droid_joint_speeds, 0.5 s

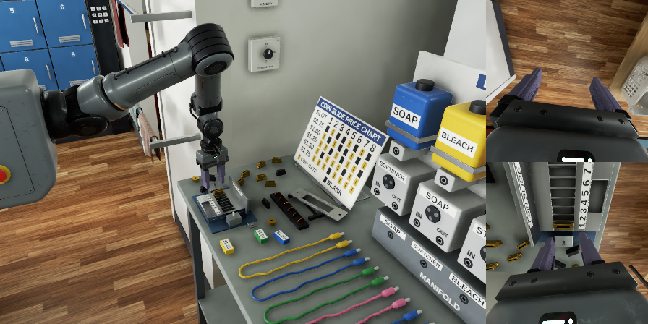R joints 37 126 -82 123 -43 4 79, 132 -589 68, -1 -1 -100, -22 97 0, 47. L joints 33 -12 -12 74 -10 -109 27, 579 58 34, 0 0 -100, 0 100 0, 94. Torso joints 554. Base. Camera -916 -289 786, 80 -31 -51, -37 -93 -1

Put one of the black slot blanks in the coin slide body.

[-0.10, -0.23, 0.24, -0.05, -0.12, -0.07, -0.34, 0.50, 0.00, 0.00, 0.00, 0.00, 0.00, 0.00, 0.00, 0.00, 0.000, 0.000, 0.000, 0.000]
